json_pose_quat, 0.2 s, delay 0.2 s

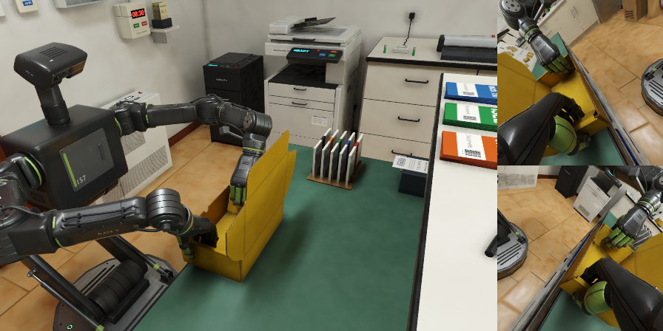R 547 -119 841, 1 -10 -99, -6 99 -10, 4, tips 16 39 123, 19 58 125, 4 58 124, -12 56 121, -27 57 109. L 564 117 847, 0 7 -100, -3 100 7, 30, tips 15 -27 124, 21 -71 125, 4 -73 125, -13 -72 122, -28 -70 109. Base. Camera 966 -601 1460, -40 76 -52, 90 44 -5
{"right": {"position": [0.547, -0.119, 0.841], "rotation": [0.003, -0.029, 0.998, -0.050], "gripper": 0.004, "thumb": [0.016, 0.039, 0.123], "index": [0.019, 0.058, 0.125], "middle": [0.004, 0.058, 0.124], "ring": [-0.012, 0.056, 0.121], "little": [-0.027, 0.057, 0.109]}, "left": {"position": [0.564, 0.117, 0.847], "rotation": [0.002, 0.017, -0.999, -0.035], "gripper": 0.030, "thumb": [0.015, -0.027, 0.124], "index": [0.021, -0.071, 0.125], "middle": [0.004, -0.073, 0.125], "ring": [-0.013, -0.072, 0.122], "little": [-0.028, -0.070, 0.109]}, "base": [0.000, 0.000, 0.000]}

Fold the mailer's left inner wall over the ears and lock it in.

{"right": {"position": [0.546, -0.120, 0.835], "rotation": [0.000, -0.030, 0.998, -0.054], "gripper": 0.000, "thumb": [0.017, 0.069, 0.107], "index": [0.020, 0.042, 0.118], "middle": [0.004, 0.055, 0.123], "ring": [-0.012, 0.052, 0.120]}, "left": {"position": [0.565, 0.122, 0.844], "rotation": [-0.001, 0.024, -0.998, -0.060], "gripper": 0.012, "thumb": [0.015, -0.039, 0.121], "index": [0.021, -0.062, 0.124], "middle": [0.004, -0.068, 0.124], "ring": [-0.013, -0.070, 0.122], "little": [-0.028, -0.069, 0.109]}}
